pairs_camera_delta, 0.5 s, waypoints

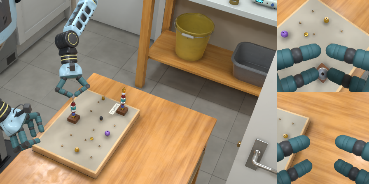R -301 149 1243, 64 61 46, -9 66 -75, 27, tips 19 -22 109, 19 22 109, -19 22 109, -19 -22 109. L -237 28 1502, 12 99 -3, -96 11 -25, 5, tips 19 11 108, 19 -10 107, -19 -13 108, -19 13 108. Base. Camera 2086, 8 -74 -67

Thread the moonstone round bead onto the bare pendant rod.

R: position x=+0 y=+0 z=+0 grip=+1 thumb thumb_x=+0 thumb_y=+0 thumb_z=+0 index index_x=+0 index_y=+0 index_z=+0 middle middle_x=+0 middle_y=+0 middle_z=+0 ring ring_x=+0 ring_y=+0 ring_z=+0 | L: position x=+0 y=+5 z=+4 grip=-1 thumb thumb_x=+0 thumb_y=+0 thumb_z=+1 index index_x=+0 index_y=+0 index_z=+0 middle middle_x=+0 middle_y=+3 middle_z=-1 ring ring_x=+0 ring_y=-2 ring_z=+0 | base forward=+0 left=+0 turn_left=+0.0
